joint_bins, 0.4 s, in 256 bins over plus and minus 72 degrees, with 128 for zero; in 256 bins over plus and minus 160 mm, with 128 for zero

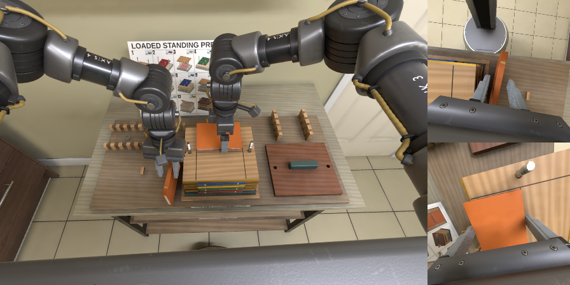R joints 93 5 -113 87 -67 4 84, 520 -58 155, 0 -1 -100, -100 3 0, 105. L joints 95 10 -124 103 -59 15 -8, 401 120 132, -31 5 -95, 15 99 0, 38. Torso joints 859. Base. Camera 121 -4 722, 55 -3 -84, -6 -100 0

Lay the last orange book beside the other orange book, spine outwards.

128 128 128 127 128 128 127 255 125 128 127 126 129 126 127 15 128 128 128 128
